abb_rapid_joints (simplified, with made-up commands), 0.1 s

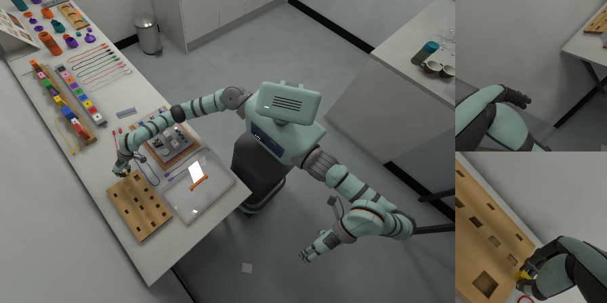R joints 55 48 -11 78 69 -93 44, 669 -362 69, 0 -1 -100, 100 -4 0, 6, tips 13 27 104, 19 46 105, 6 46 106. L joints -13 93 73 128 140 -118 79, 352 371 306, 0 0 -100, -100 0 0, 81, tips 13 10 103, 18 -89 104, 3 -90 105. Torso joints 166. Base. Camera 596 174 1019, -34 -28 -90, -72 69 6
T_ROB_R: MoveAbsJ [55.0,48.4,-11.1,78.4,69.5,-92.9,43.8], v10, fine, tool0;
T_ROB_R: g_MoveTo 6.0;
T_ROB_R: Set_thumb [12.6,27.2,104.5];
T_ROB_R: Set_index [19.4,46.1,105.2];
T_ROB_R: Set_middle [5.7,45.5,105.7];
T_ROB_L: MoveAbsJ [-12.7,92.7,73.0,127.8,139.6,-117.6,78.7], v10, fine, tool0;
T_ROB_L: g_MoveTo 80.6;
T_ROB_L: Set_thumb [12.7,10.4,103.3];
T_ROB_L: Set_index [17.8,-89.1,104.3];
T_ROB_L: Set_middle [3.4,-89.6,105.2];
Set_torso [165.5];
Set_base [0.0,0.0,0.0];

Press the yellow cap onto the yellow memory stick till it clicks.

T_ROB_R: MoveAbsJ [45.5,55.5,-5.8,91.2,77.0,-97.5,48.3], v600, fine, tool0;
T_ROB_R: g_MoveTo 0.0;
T_ROB_R: Set_thumb [13.6,39.4,100.7];
T_ROB_R: Set_index [18.3,40.3,103.1];
T_ROB_R: Set_middle [5.0,38.7,102.6];
T_ROB_L: MoveAbsJ [-12.6,92.7,73.0,127.8,139.5,-117.5,78.7], v10, fine, tool0;
